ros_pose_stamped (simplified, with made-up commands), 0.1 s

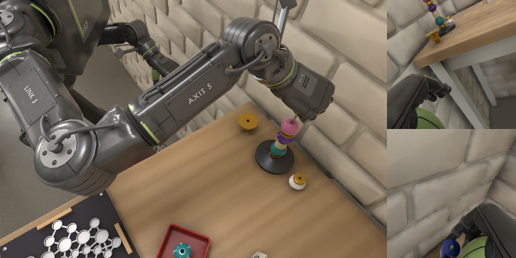R 620 -236 1135, 18 38 -91, 93 -37 3, 12, tips 15 28 124, 16 66 125, 7 44 67, -10 42 60, -21 40 54. L 289 -7 862, 16 -28 -95, -87 41 -27, 96, tips 15 12 123, 21 -106 124, 4 -106 125, -13 -107 122, -28 -104 102. Base. Camera 434 -613 1553, -6 56 -83, 99 11 1
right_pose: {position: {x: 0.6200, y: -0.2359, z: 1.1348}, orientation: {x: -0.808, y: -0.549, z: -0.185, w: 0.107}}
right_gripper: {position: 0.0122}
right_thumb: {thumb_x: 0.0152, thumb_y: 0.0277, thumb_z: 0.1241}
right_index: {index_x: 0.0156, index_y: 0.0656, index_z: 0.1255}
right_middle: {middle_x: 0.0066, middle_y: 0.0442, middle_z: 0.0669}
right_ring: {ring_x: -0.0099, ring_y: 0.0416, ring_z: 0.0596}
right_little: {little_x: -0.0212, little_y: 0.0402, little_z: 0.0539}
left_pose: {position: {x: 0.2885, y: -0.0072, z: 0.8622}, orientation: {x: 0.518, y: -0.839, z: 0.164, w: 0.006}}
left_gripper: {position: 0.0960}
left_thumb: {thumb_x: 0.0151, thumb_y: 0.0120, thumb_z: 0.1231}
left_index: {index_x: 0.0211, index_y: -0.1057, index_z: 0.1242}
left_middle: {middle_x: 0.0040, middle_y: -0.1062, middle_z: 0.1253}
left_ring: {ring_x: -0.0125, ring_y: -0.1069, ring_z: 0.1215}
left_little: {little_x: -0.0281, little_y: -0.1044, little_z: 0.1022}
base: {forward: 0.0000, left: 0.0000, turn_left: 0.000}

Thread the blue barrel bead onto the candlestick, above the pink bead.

right_pose: {position: {x: 0.6199, y: -0.2355, z: 1.0983}, orientation: {x: -0.808, y: -0.549, z: -0.185, w: 0.108}}
right_gripper: {position: 0.0000}
right_thumb: {thumb_x: 0.0150, thumb_y: 0.0322, thumb_z: 0.1230}
right_index: {index_x: 0.0164, index_y: 0.0609, index_z: 0.1242}
right_middle: {middle_x: 0.0066, middle_y: 0.0447, middle_z: 0.0663}
right_ring: {ring_x: -0.0100, ring_y: 0.0416, ring_z: 0.0597}
right_little: {little_x: -0.0208, little_y: 0.0402, little_z: 0.0538}
left_pose: {position: {x: 0.2886, y: -0.0073, z: 0.8621}, orientation: {x: 0.518, y: -0.839, z: 0.164, w: 0.006}}
base: {forward: 0.0000, left: 0.0001, turn_left: 0.000}
